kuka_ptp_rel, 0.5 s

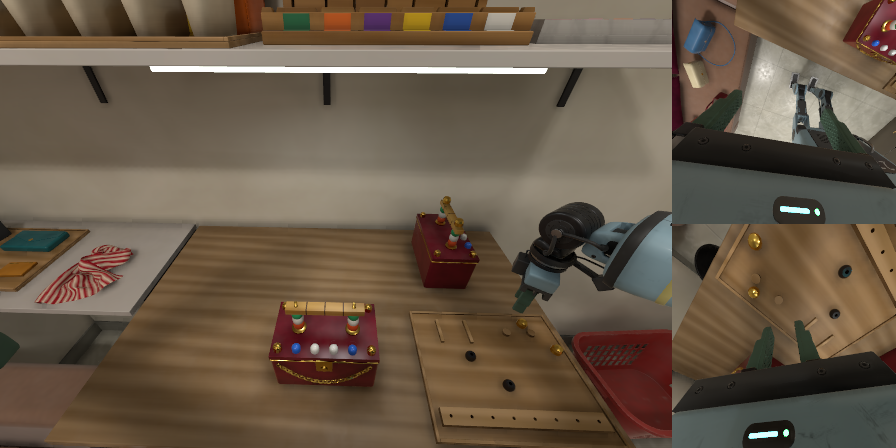R joints 86 69 -77 92 -98 83 -25, 467 -460 918, -1 0 -100, -74 67 0, 30. L joints 132 69 -75 130 -56 112 -111, 289 301 1205, 0 0 -100, 0 -100 0, 110. Torso joints 475. Base. Head -7 37. Camera 153 -11 1409, 79 -10 -60, -12 -99 0

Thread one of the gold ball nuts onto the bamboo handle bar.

R: PTP_REL {A1 -4.63, A2 -1.53, A3 -0.17, A4 -11.55, A5 0.27, A6 -6.11, A7 9.39}
